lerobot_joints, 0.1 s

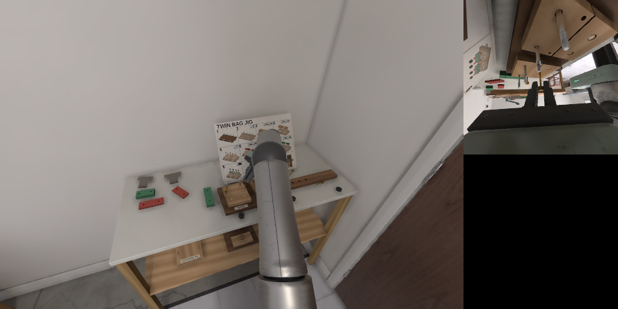R joints 15 60 -19 60 40 110 26, 573 -128 92, -39 67 -63, -87 -49 1, 11. Torso joints 450. Base. Camera 16 123 677, 77 -25 -59, -31 -95 0
{"j1.pos": 15.0, "j2.pos": 59.7, "j3.pos": -19.1, "j4.pos": 59.6, "j5.pos": 40.1, "j6.pos": 109.8, "j7.pos": 26.0, "grip.pos": 10, "t1.pos": 450.4, "forward.pos": 0.0, "left.pos": 0.0, "turn_left.pos": 0.0}

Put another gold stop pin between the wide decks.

{"j1.pos": 14.9, "j2.pos": 59.9, "j3.pos": -19.1, "j4.pos": 59.7, "j5.pos": 40.1, "j6.pos": 109.5, "j7.pos": 25.9, "grip.pos": 0, "t1.pos": 450.4, "forward.pos": 0.0, "left.pos": 0.0, "turn_left.pos": 0.0}
